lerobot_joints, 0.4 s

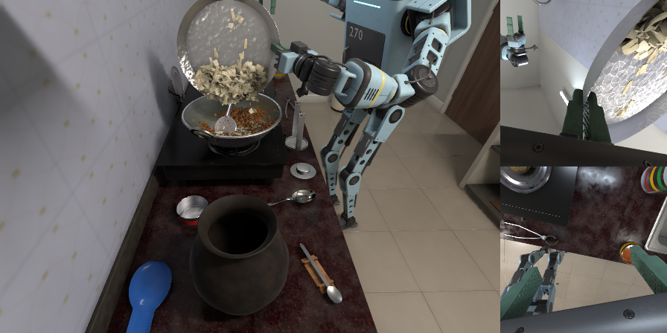R joints 121 64 -86 104 -75 109 -146, 402 -360 1222, 1 0 -100, 17 -99 0, 110. L joints 67 43 -35 64 -33 70 -82, 595 264 1223, 25 -96 13, 96 26 8, 4. Torso joints 509. Base. Camera 917 1062 1453, -22 -75 -62, -96 29 -1
{"right_j1.pos": 121.2, "right_j2.pos": 63.8, "right_j3.pos": -86.0, "right_j4.pos": 104.4, "right_j5.pos": -74.6, "right_j6.pos": 109.4, "right_j7.pos": -146.0, "right_grip.pos": 100, "left_j1.pos": 66.8, "left_j2.pos": 42.7, "left_j3.pos": -34.8, "left_j4.pos": 64.1, "left_j5.pos": -33.3, "left_j6.pos": 69.6, "left_j7.pos": -81.5, "left_grip.pos": 3, "t1.pos": 509.1, "forward.pos": 0.0, "left.pos": 0.0, "turn_left.pos": 0.0}

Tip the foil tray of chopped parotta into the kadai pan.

{"right_j1.pos": 121.2, "right_j2.pos": 63.8, "right_j3.pos": -86.0, "right_j4.pos": 104.4, "right_j5.pos": -74.6, "right_j6.pos": 109.4, "right_j7.pos": -146.0, "right_grip.pos": 100, "left_j1.pos": 64.7, "left_j2.pos": 39.8, "left_j3.pos": -30.4, "left_j4.pos": 57.2, "left_j5.pos": -26.5, "left_j6.pos": 72.9, "left_j7.pos": -81.9, "left_grip.pos": 0, "t1.pos": 509.2, "forward.pos": 0.0, "left.pos": 0.0, "turn_left.pos": 0.0}
